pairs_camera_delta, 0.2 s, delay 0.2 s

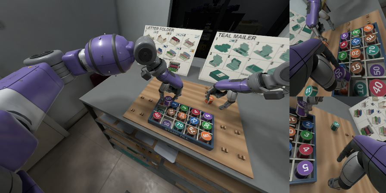R 310 26 429, 0 72 70, -53 -59 61, 30, tips 15 16 124, 15 78 125, 6 44 74, -10 41 65. L 106 8 421, 0 71 70, -100 0 0, 17, tips 15 -23 124, 15 -67 125, 6 -45 63, -10 -42 56. Base. Camera 399, 0 -71 -70

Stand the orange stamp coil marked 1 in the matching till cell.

R: position x=+30 y=-36 z=+39 rotation rx=+0.4 ry=-9.0 rz=-8.9 thumb thumb_x=+0 thumb_y=+0 thumb_z=+0 index index_x=+0 index_y=-1 index_z=+0 middle middle_x=+0 middle_y=+0 middle_z=+0 ring ring_x=+0 ring_y=+0 ring_z=+0 | L: position x=-10 y=+48 z=-47 rotation rx=-0.6 ry=-4.3 rz=-4.0 grip=-16 thumb thumb_x=+1 thumb_y=-11 thumb_z=-2 index index_x=+2 index_y=+11 index_z=-3 middle middle_x=+0 middle_y=+0 middle_z=+0 ring ring_x=+0 ring_y=+0 ring_z=+0 | base forward=+0 left=+0 turn_left=+0.0
